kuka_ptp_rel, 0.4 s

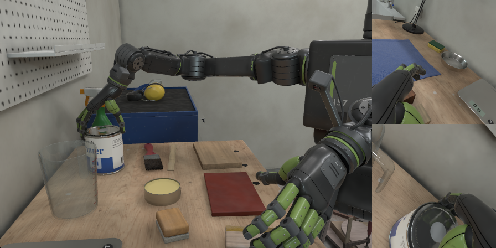R joints 72 81 -62 88 64 -80 46, 464 -569 117, -11 5 -99, 75 -65 -12, 96, tips 16 2 125, 21 113 119, 4 115 119, -13 112 118, -28 111 98. L joints 85 29 -92 103 27 -55 140, 591 -29 141, 34 -74 -58, -91 -42 1, 96, tips 15 36 106, 21 -129 107, 4 -130 108, -13 -131 104, -31 -125 83. Torso joints 410. Camera 941 160 370, -72 -64 -27, -66 75 -1

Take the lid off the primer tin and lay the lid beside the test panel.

R: PTP_REL {A1 0.03, A2 0.06, A3 0.02, A4 0.18, A5 -0.01, A6 -0.07, A7 0.09}
R: GRIP(81.3)
R: SET_thumb({thumb_x -0.5, thumb_y 8.3, thumb_z -0.1})
R: SET_index({index_x 0.2, index_y -10.5, index_z 3.0})
R: SET_middle({middle_x 0.6, middle_y -10.4, middle_z 3.2})
R: SET_little({little_x -0.1, little_y -7.6, little_z 4.6})
L: PTP_REL {A1 0.00, A2 0.11, A3 0.02, A4 0.14, A5 -0.03, A6 -0.02, A7 0.03}
